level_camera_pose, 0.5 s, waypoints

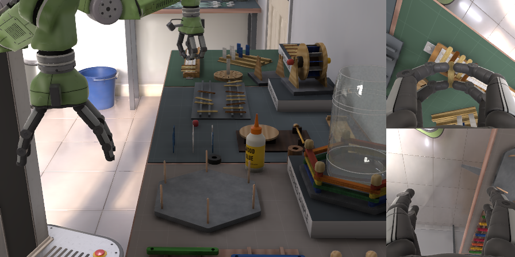R -223 374 793, 0 100 0, 99 0 11, 126, tips 18 -74 147, 18 74 147, -18 74 147, -18 -74 147. L -10 452 1695, 0 100 -1, -50 1 87, 5, tips 18 11 131, 18 -10 131, -18 -10 131, -18 11 131. Base. Camera 503, 0 39 92, 100 1 0
R444593448500600500599500511126t500500500i500500500m500500500r500500500 L498613674500600499450501587005t500500500i500500500m500500500r500500500 B500500500

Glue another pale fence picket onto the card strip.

L493616690500600500501500600000t500497498i500505497m500506497r500494497
